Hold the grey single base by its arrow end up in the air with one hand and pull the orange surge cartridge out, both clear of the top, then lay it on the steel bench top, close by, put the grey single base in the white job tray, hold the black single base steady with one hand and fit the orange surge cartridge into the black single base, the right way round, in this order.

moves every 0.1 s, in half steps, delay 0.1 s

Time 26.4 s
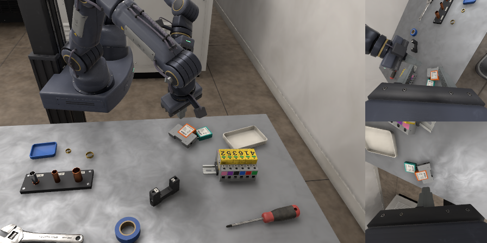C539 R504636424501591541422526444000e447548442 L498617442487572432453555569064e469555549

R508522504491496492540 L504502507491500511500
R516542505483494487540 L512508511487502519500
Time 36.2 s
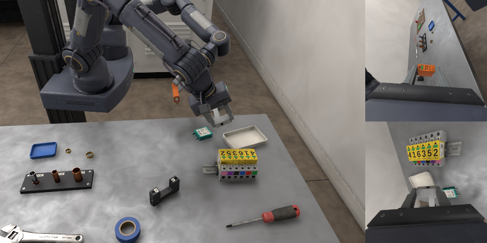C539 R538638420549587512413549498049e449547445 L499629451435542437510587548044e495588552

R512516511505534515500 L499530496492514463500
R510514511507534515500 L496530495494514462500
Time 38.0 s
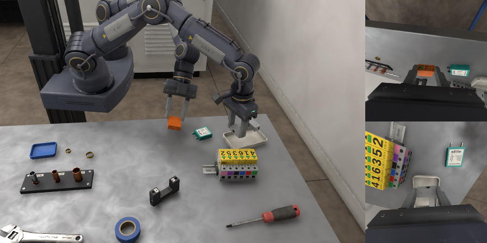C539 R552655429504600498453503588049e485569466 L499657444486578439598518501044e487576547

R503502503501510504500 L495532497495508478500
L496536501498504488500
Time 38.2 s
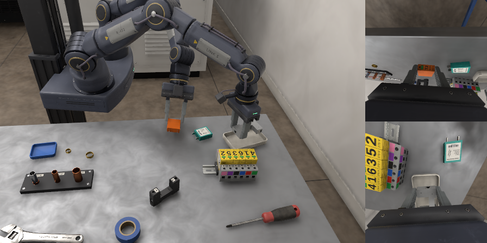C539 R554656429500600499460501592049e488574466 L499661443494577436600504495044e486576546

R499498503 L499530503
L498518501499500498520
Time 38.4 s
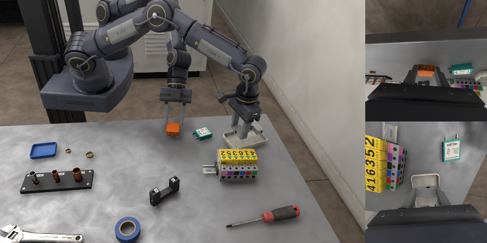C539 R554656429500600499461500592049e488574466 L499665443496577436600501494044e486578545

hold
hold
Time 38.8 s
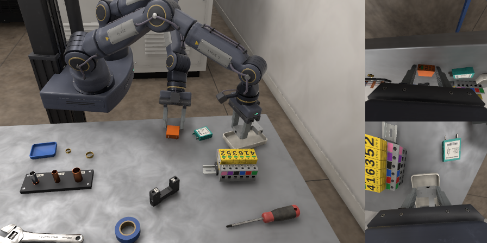C539 R554656429500600499461500592049e488574466 L499666443496577436600500494056e486578544

hold
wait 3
R496508499 L498492507
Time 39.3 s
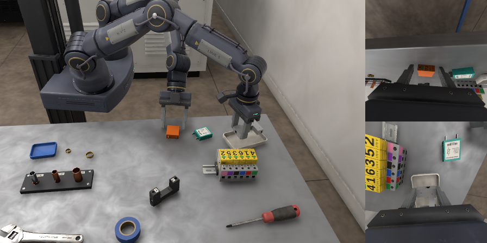C539 R554656429500600499461500592049e488574466 L499666443496577436600500494064e486578544

R494522500 L500484513
R494534500 L500472519
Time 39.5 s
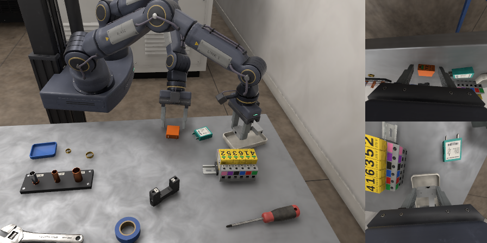C539 R553659429500600499461500592049e488574466 L499665444496577436600500494064e486577545

R496536501 L499464523
R498528501 L498466520
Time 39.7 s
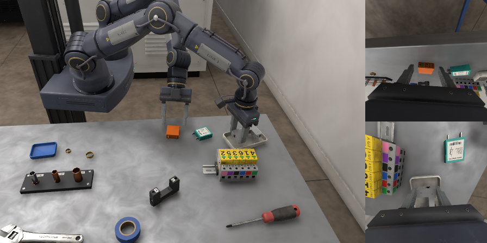C539 R553662429500600499461500592049e489575466 L499663445496577436600500494064e486576547

R498518501502500499510 L499474515
R499506503502500499504 L499488509
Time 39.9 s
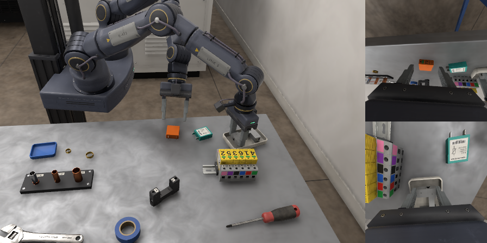C539 R553665429500600499461500592049e489577465 L499659447496577436600500494064e486573549

hold
hold
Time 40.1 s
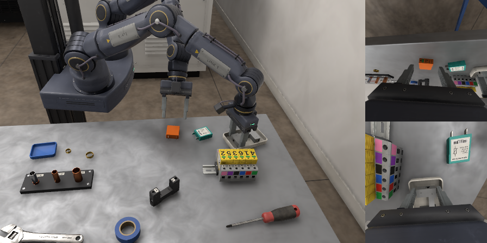C539 R553665429500600500461500592058e490577465 L499659448496577436600500494064e486572550

hold
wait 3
R496488501 L497504497
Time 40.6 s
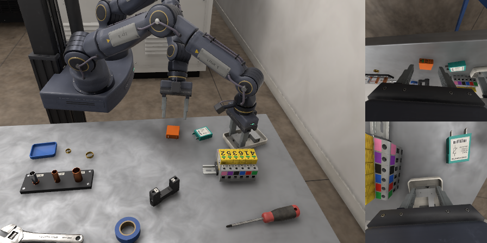C539 R553665429500600500461500592053e490577465 L499659448496577436600500494064e486572550

R496478501 L497512491
R498462501 L497524484
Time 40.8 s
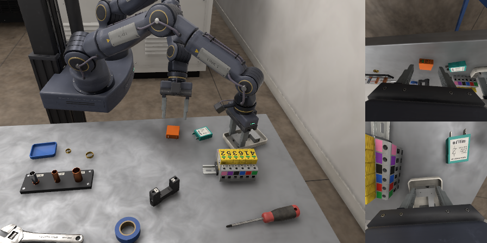C539 R553664429500600500461500592053e489577465 L499659447496577436600500494064e486572550

R497450499499498498487 L498530480497500499500
R489440493502498493500 L496528482
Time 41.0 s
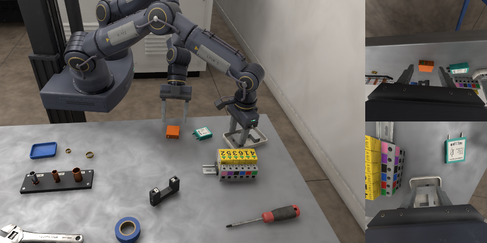C539 R553659429500600500460500592053e488574465 L499663444496577436600500494064e486576546

R480438483507496489500 L498518486499500498460
R468436473510494484500 L498508494500500500460
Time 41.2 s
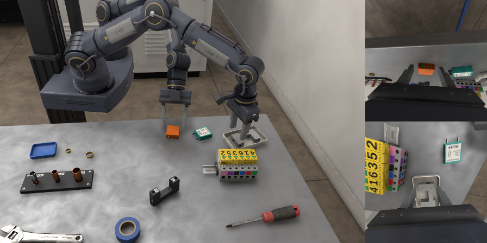C539 R552654428503600501460500591045e486572465 L499665443496576436600500494064e487577546

R462438466513492481500 L497502499500500500460
R456440462513490477500
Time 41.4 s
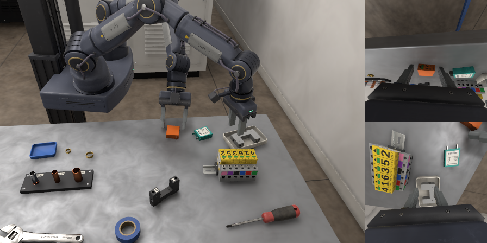C539 R548646424511599507457499590040e479563460 L499666442496576436600500494056e487578544

R455448458514490479500 L499498503500500500460
R448464452513492481500 L499498503500500500460
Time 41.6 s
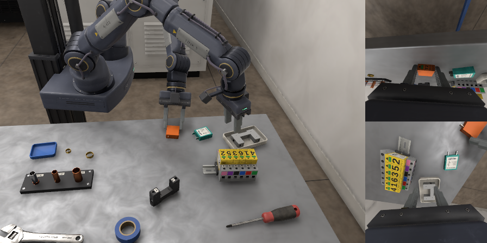C539 R544642420517598510454499589040e475560458 L499666442496577436600500494044e486578544

R443480447513492481500 L499498503500500500490
R439490444511494482500 L498498501500500500490
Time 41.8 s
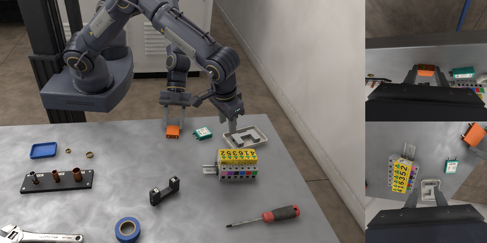C539 R539639415523596515451498587040e469556454 L499666442496577436600500494044e487578544

R437492443510494484500 L498496501500500500490
R437494443510494484500 L498486501499500498500
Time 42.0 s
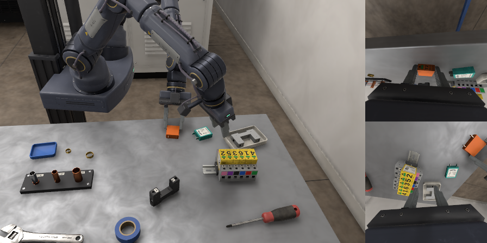C539 R532638408530593520449498586040e461554447 L499666442496577436600500494044e487578544

R437494443511492484500 L498476501501502496500
R436494441511492482500 L495470497503510491500
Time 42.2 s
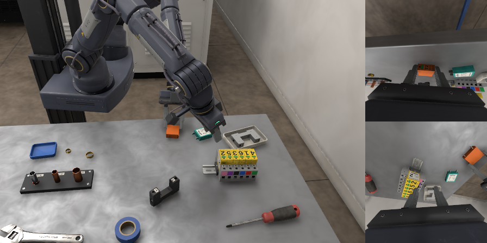C539 R525638402535590524446498584040e457554442 L499664442497577436600499493044e486577544

R438494445510492484500 L492470490505518484500
R438500445510494486500 L491474486507524477500
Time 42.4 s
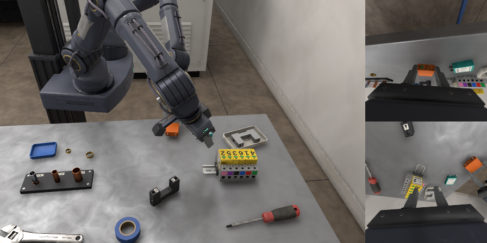C539 R520638397539588528444498583040e455554440 L498662442497578437599496489044e485576544

R439508444508496487500 L491482486508524474500
R439516444506496487500 L491484484510526472500
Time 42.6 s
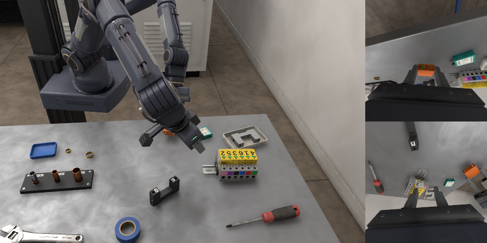C539 R514638392542585531443498582040e452555436 L498659440498579439597487480044e483574543

R440520446507496489500 L491484484510526472500
R438522445507496489500 L491482484510528472500
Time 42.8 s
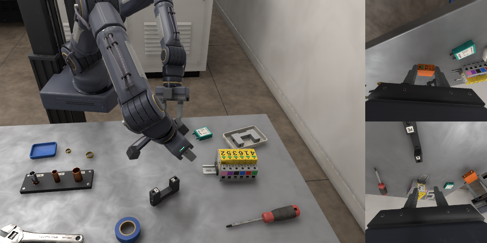C539 R508640386545583534441499581040e450558431 L497658438501582442593479471044e480573540

R437524443507496489500 L491482484510528472500
R439520444507496489500 L491484484510526472500
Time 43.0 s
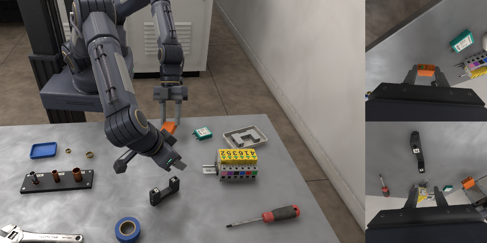C539 R502642380548580537440499580040e448562426 L496657436503583445587471461044e478572538

R438522445507496489500 L492484484510526472500
R440522446505496490500 L492484484508526474500
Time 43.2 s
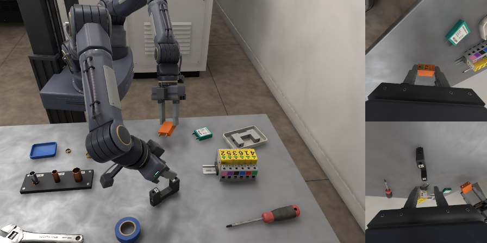C539 R494645373551576540439499579040e445569419 L495655434507585448578462450044e474572534

R441522450505496490500 L492482484508528474500
R453524459505496490500 L491482484510528472500
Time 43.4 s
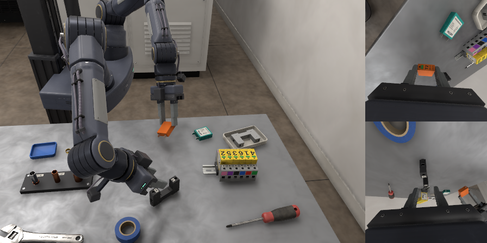C539 R489647368552574542438500578040e444572416 L495654433509585449571458444044e473572533

R468526473504496492500 L491482484510528472500
R489524491503498495500 L491482484510526472500
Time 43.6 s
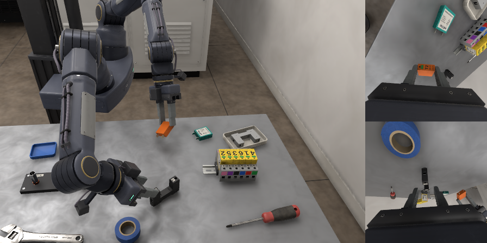C539 R485650364554572544437501577040e441578412 L494652431513586451561454435044e471571531

R501518504 L492480484510526472500
R504510507 L491482484510528472500
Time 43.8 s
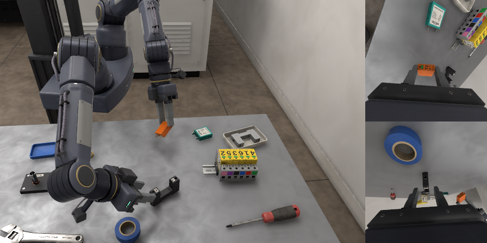C539 R485653364555570545436501577040e440582410 L493650428518586453546450427044e467571528

L492482484508528472500
L492482484508526472500
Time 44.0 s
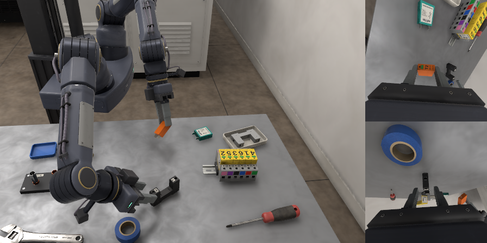C539 R485654364555571545436501577040e441582410 L492649427521586453537449422044e466571527

L492482484508524474500
L494488489507516483500
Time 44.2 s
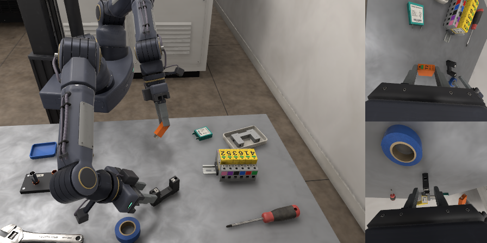C539 R485654364555571545436501577040e441582410 L492647425525585453525448418044e464571526

hold
L499498503499502498500
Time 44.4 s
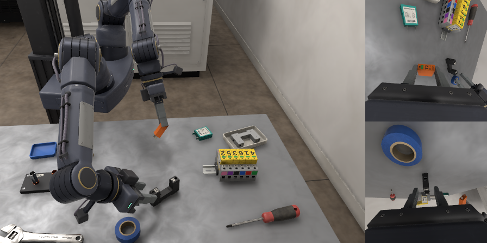C539 R485654364555571545436501577040e441582410 L491646424527585454518449416044e462571524

hold
hold
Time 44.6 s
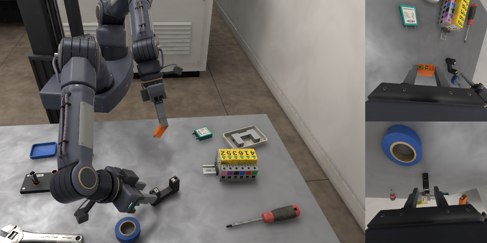C539 R485654364555571545436501577040e441582410 L492646424527584454517448416044e462571524

R502510506 L497494499501504496500
R508524510 L497494497503508491500
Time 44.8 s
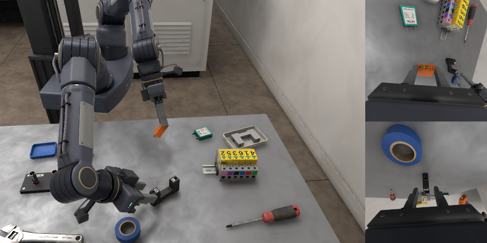C539 R485654364555571545436501577040e441582410 L492646424527584453517448416044e462571525

R514540516501500502500 L493492492506514485500
R516544516 L492490490506520481500
